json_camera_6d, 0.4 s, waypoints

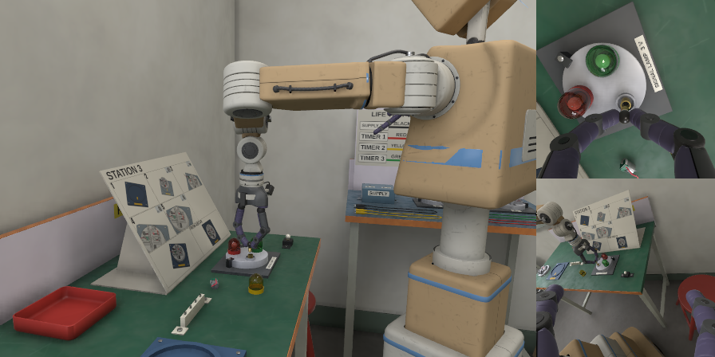R 380 -184 1270, -83 52 -17, -3 28 96, 126, tips 0 -74 146, 0 74 147. L -44 161 975, -3 98 18, 83 12 -55, 7, tips 0 11 145, 0 -13 146. Base. Camera 395, 1 -99 -17
{"right": {"position": [0.380, -0.184, 1.270], "rotation": [-0.550, -0.806, 0.218, -0.026, 0.277, 0.961], "gripper": 0.126, "thumb": [0.000, -0.074, 0.146], "index": [0.000, 0.074, 0.147]}, "left": {"position": [-0.044, 0.161, 0.975], "rotation": [0.560, -0.133, 0.818, 0.828, 0.120, -0.547], "gripper": 0.007, "thumb": [0.000, 0.011, 0.145], "index": [0.000, -0.013, 0.146]}, "base": [0.000, 0.000, 0.000]}

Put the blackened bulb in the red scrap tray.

{"right": {"position": [0.380, -0.185, 1.270], "rotation": [-0.549, -0.807, 0.217, -0.026, 0.276, 0.961], "gripper": 0.126, "thumb": [0.000, -0.074, 0.146], "index": [0.000, 0.074, 0.147]}, "left": {"position": [-0.068, 0.127, 0.916], "rotation": [0.676, -0.021, 0.737, 0.681, 0.401, -0.613], "gripper": 0.000, "thumb": [0.000, -0.014, 0.130], "index": [0.000, 0.024, 0.122]}, "base": [0.000, 0.000, 0.000]}
